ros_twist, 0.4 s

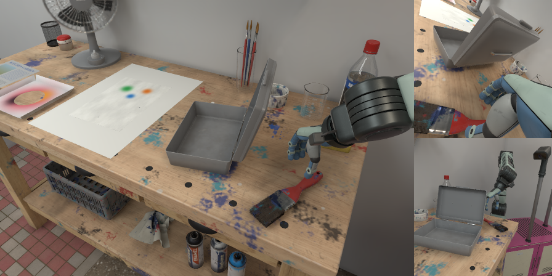R 530 357 99, -5 13 -99, 100 0 -5, 47, tips 12 9 105, 17 69 106, 3 69 106, -10 70 102, -23 72 92. Camera 121 672 547, 76 -20 -62, -27 -96 -1

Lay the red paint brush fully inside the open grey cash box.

twist: {linear: {x: 0.030, y: -0.054, z: -0.074}, angular: {x: -0.01, y: -0.06, z: 0.65}}
gripper: {position: 0.048}
thumb: {thumb_x: 0.000, thumb_y: 0.000, thumb_z: 0.000}
index: {index_x: 0.000, index_y: 0.000, index_z: 0.000}
middle: {middle_x: 0.000, middle_y: 0.000, middle_z: 0.000}
ring: {ring_x: 0.000, ring_y: 0.000, ring_z: 0.000}
little: {little_x: 0.000, little_y: 0.000, little_z: 0.000}
